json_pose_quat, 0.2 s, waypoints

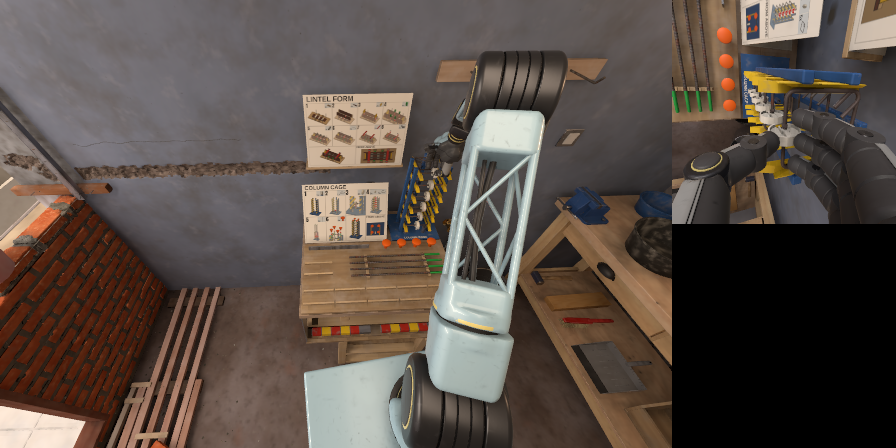R 837 -363 435, 32 -4 -95, 94 -10 32, 15, tips 0 -17 174, 30 16 178, 0 21 179, -30 16 178. Base. Camera 15 192 1079, 67 -11 -74, -16 -99 0
{"arm": {"position": [0.837, -0.363, 0.435], "rotation": [0.123, 0.735, 0.658, 0.109], "gripper": 0.015, "thumb": [0.000, -0.017, 0.174], "index": [0.030, 0.016, 0.178], "middle": [0.000, 0.021, 0.179], "ring": [-0.030, 0.016, 0.178]}, "base": [0.000, 0.000, 0.000]}

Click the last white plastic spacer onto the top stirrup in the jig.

{"arm": {"position": [0.838, -0.363, 0.414], "rotation": [0.118, 0.736, 0.658, 0.106], "gripper": 0.000, "thumb": [0.000, -0.015, 0.174], "index": [0.030, 0.014, 0.178], "middle": [0.000, 0.016, 0.178], "ring": [-0.030, 0.014, 0.178]}}
